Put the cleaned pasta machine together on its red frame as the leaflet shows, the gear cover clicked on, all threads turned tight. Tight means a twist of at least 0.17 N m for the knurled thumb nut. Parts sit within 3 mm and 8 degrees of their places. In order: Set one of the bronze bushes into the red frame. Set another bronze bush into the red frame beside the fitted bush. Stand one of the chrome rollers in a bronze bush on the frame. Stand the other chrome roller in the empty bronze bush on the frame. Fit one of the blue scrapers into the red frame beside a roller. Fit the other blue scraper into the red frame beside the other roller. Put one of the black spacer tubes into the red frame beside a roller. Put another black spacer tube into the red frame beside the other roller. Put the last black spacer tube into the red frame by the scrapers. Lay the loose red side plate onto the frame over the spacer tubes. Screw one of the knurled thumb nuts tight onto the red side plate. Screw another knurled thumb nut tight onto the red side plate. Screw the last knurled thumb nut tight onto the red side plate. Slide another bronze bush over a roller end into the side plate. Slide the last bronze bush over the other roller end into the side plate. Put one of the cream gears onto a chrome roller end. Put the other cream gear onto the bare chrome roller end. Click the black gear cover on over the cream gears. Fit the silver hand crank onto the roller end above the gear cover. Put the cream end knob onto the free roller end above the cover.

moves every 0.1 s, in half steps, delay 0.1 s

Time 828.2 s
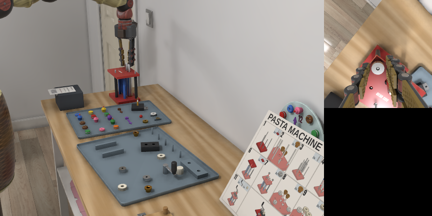C522 R457650761500600499595500470031e391551683

R499496498500398500500
R499496498500394500500
R497496495500392500500
R498496493500392500500
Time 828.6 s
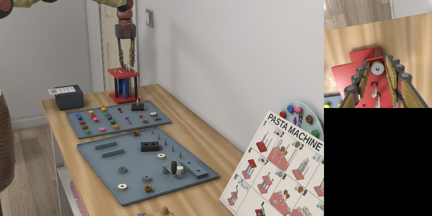C522 R457650762500600499589501545031e391552683

R498496493500392500500
R499496496500392500500
R499496498500392500500
R499496496500392500500
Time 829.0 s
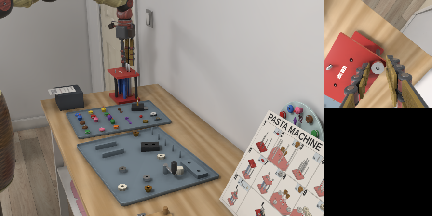C522 R457650761500600499529501596031e391552683

R497496495500394500500
R497494495500394502500
R497496495500392502500
R499496496500392500500
